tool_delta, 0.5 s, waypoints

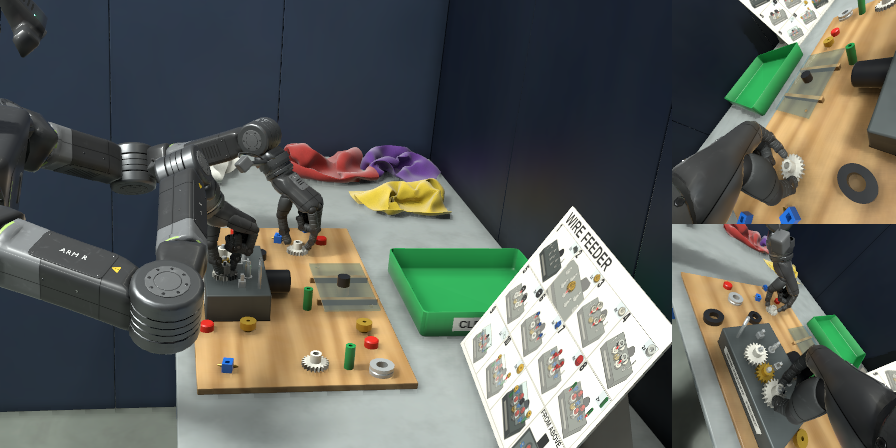R -137 675 1442, 0 100 0, 73 0 69, 6, tips 15 31 124, 16 59 126, 6 45 65, -10 42 57, -21 41 52. L -20 726 1686, 0 100 0, -92 0 39, 17, tips 15 -25 124, 15 -69 125, 6 -44 74, -10 -40 66, -21 -39 60. Base. Camera 762, 3 38 93, 100 -8 0

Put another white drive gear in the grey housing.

R500500501500500500504t500497500i500503500m500500500r500500500l500500500 L500500500500500500491t500494500i500507500m500500500r500500499l500500500 B500500500
